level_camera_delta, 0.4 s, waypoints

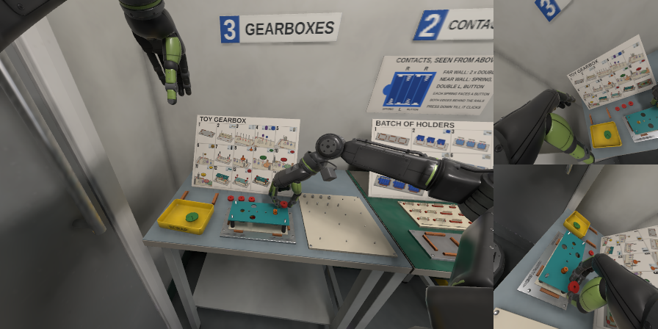R 117 386 428, 2 100 -2, -98 2 21, 17, tips 15 30 124, 23 61 125, 6 62 125, -10 41 57, -21 41 52. L -141 55 397, 1 100 -1, 9 -1 -100, 96, tips 15 12 123, 21 -106 124, 4 -106 125, -13 -107 121, -28 -104 102. Base. Camera 446, 0 50 87, 100 0 0

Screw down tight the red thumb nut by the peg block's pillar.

R499502499503580498485t503517494i499495498m500493497r499501499l500501499 L500500501t500499500i500500500m500500500r500501500l500501500 B500500500
